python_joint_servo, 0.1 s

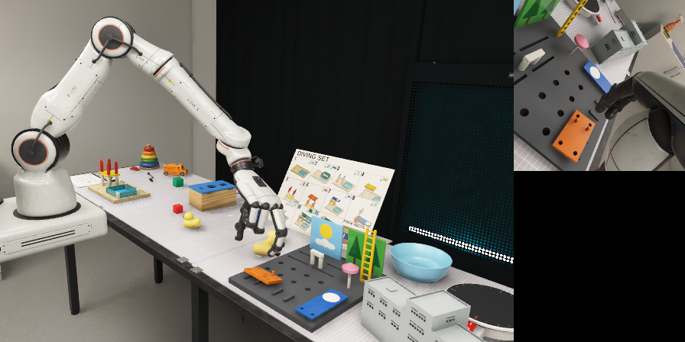R joints 36 29 107 -70 49 76, 456 -440 114, -22 0 -98, 8 -100 -2, 108, tips 21 2 177, 33 131 178, 9 131 178, -14 57 94, -31 55 85. Torso joints 518. Base. Camera -280 -1204 587, 67 70 -25, 73 -68 3
arm.servo_j([0.633, 0.509, 1.866, -1.217, 0.848, 1.321])
arm.gripper.move(0.108)
arm.move_thumb(0.021, 0.002, 0.177)
arm.move_index(0.033, 0.131, 0.178)
arm.move_middle(0.009, 0.131, 0.178)
arm.move_ring(-0.014, 0.057, 0.094)
arm.move_little(-0.031, 0.055, 0.085)
torso.move(0.518)
base.move(0.000, 0.000, 0.000)

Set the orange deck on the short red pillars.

arm.servo_j([0.666, 0.581, 1.813, -1.282, 0.864, 1.427])
arm.move_ring(-0.014, 0.057, 0.093)
arm.move_little(-0.030, 0.055, 0.085)
